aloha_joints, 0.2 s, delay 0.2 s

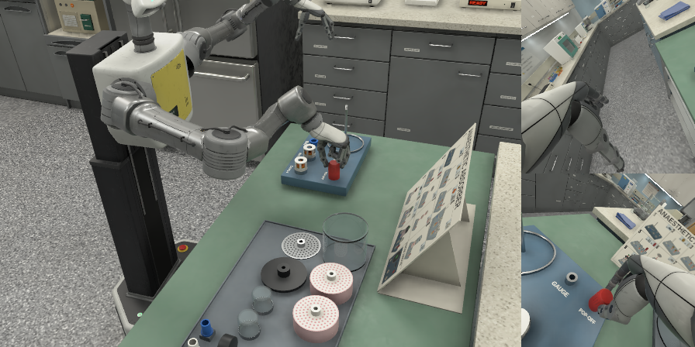R joints 81 42 -83 116 46 -78 94, 638 -18 93, -1 1 -100, 100 8 -1, 17, tips 15 28 134, 16 73 136, 7 48 67, -11 47 60. L joints -5 80 38 131 73 -100 50, 444 540 275, -1 0 -100, -93 -36 1, 104, tips 9 10 133, 25 -112 135, 7 -113 135, -11 -113 131. Torso joints 693. Base. Camera 888 -1303 954, -29 77 -56, 95 31 -7
[-0.086, 1.401, 0.663, 2.294, 1.280, -1.740, 0.876, 1.00, 0.009, 0.010, 0.133, 0.025, -0.112, 0.135, 0.007, -0.113, 0.135, -0.011, -0.113, 0.131, 1.409, 0.735, -1.450, 2.027, 0.804, -1.370, 1.635, 0.16, 0.015, 0.028, 0.134, 0.016, 0.073, 0.136, 0.007, 0.048, 0.067, -0.011, 0.047, 0.060, 0.693, 0.000, 0.000, 0.000]

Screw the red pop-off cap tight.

[-0.084, 1.403, 0.663, 2.291, 1.283, -1.740, 0.875, 1.00, 0.009, 0.010, 0.133, 0.025, -0.112, 0.135, 0.007, -0.113, 0.135, -0.011, -0.113, 0.131, 1.523, 0.522, -1.477, 1.850, 1.084, -1.827, 2.350, 0.01, 0.016, 0.040, 0.131, 0.018, 0.058, 0.132, 0.007, 0.048, 0.067, -0.011, 0.047, 0.060, 0.691, 0.000, 0.000, 0.000]
